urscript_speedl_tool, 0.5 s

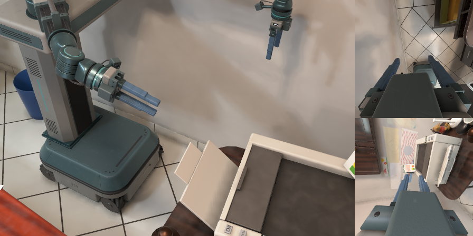R -57 662 709, 89 28 -37, -26 96 11, 27. L 356 832 1201, 0 100 0, -48 0 -88, 80. Camera 1825, 0 70 71, 100 0 0

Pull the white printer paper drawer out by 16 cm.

speedl(in_tool([0.000, 0.031, 0.009, 0.00, 0.00, 0.00]), a=5) # right
rq_move(169) # right
speedl(in_tool([0.000, -0.001, 0.033, 0.00, 0.00, 0.00]), a=5) # left
rq_move(0) # left
